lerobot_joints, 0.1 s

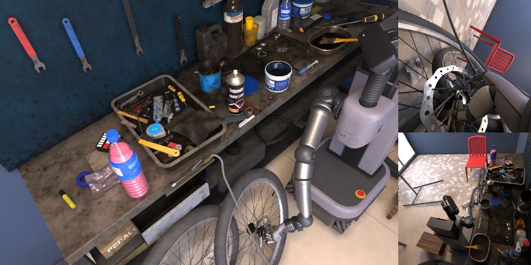R joints 72 -16 26 45 -135 -67 68, 591 -35 284, 31 -81 -49, 94 35 0, 17, tips 13 19 91, 14 59 92, 5 38 52, -9 37 47. Torso joints 338. Camera 1097 304 1683, -37 -55 -74, -76 64 -10
{"j1.pos": 71.8, "j2.pos": -15.6, "j3.pos": 25.9, "j4.pos": 45.3, "j5.pos": -135.3, "j6.pos": -67.0, "j7.pos": 68.0, "grip.pos": 21, "thumb_x.pos": 13.2, "thumb_y.pos": 18.6, "thumb_z.pos": 90.9, "index_x.pos": 14.2, "index_y.pos": 58.5, "index_z.pos": 92.2, "middle_x.pos": 5.1, "middle_y.pos": 38.0, "middle_z.pos": 52.3, "ring_x.pos": -8.8, "ring_y.pos": 36.6, "ring_z.pos": 46.6, "t1.pos": 337.8}

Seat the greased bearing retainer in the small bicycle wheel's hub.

{"j1.pos": 71.5, "j2.pos": -15.7, "j3.pos": 25.8, "j4.pos": 44.4, "j5.pos": -135.3, "j6.pos": -66.5, "j7.pos": 67.7, "grip.pos": 3, "thumb_x.pos": 13.6, "thumb_y.pos": 27.1, "thumb_z.pos": 87.9, "index_x.pos": 16.2, "index_y.pos": 46.1, "index_z.pos": 86.8, "middle_x.pos": 5.1, "middle_y.pos": 38.0, "middle_z.pos": 53.1, "ring_x.pos": -8.8, "ring_y.pos": 36.7, "ring_z.pos": 46.5, "t1.pos": 337.8}
